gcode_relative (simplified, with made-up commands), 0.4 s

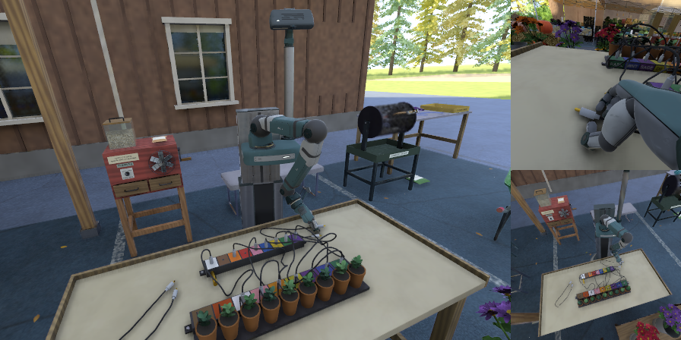R 344 215 -2, 7 56 -82, 100 -8 3, 15, tips 17 25 106, 17 67 108, 6 43 74. Base. Camera 1317 -181 712, -93 10 -37, 13 99 -5

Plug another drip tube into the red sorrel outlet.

G91 G1 X-0.4 Y1.5 Z0.3 A0.7 B0.2 C-0.3 S14.1
M100 (thumb) 0.2 1.1 -0.6
